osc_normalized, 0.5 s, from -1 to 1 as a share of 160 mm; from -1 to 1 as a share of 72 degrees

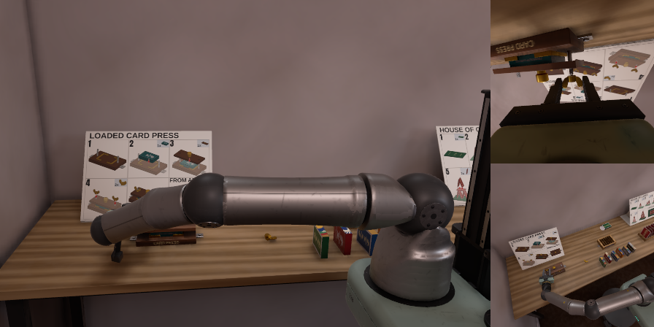R 596 -481 838, -25 -93 -25, 96 -26 1, 39. Base. Camera 450 680 1334, -12 -95 -28, -99 12 1

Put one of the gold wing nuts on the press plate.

[0.002, 0.001, -0.042, 0.000, 0.000, 0.000, 0.47, 0.000, 0.000, 0.000]
